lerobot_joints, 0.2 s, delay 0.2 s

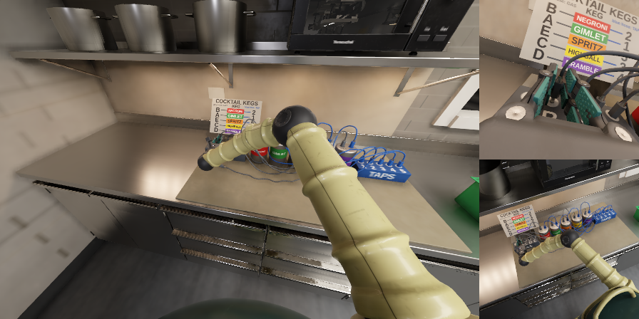R joints 108 -12 43 76 25 75 132, 966 238 121, 100 -7 0, -7 -100 -1, 18. Torso joints 659. Base. Camera 137 11 603, 80 10 -60, 13 -99 0
{"j1.pos": 107.6, "j2.pos": -12.5, "j3.pos": 43.4, "j4.pos": 75.7, "j5.pos": 25.2, "j6.pos": 75.2, "j7.pos": 132.2, "grip.pos": 16, "t1.pos": 659.2, "forward.pos": 0.0, "left.pos": 0.0, "turn_left.pos": 0.0}

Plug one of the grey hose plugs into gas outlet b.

{"j1.pos": 106.4, "j2.pos": -12.8, "j3.pos": 43.0, "j4.pos": 75.0, "j5.pos": 24.5, "j6.pos": 75.3, "j7.pos": 132.6, "grip.pos": 0, "t1.pos": 659.2, "forward.pos": 0.0, "left.pos": 0.0, "turn_left.pos": 0.0}
